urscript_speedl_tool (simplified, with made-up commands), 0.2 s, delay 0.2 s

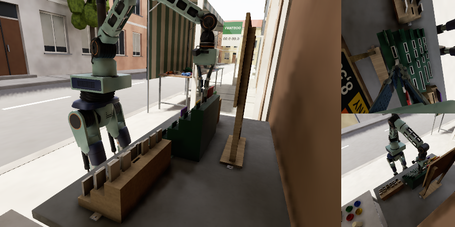R 151 145 844, 0 100 0, -91 1 41, 6. Base. Camera 422, 1 29 96, 100 -4 0

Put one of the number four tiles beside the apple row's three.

speedl(in_tool([-0.001, -0.002, -0.001, 0.00, 0.00, 0.00]), a=5)
rq_move(255)
set_base([0.000, 0.000, 0.00])
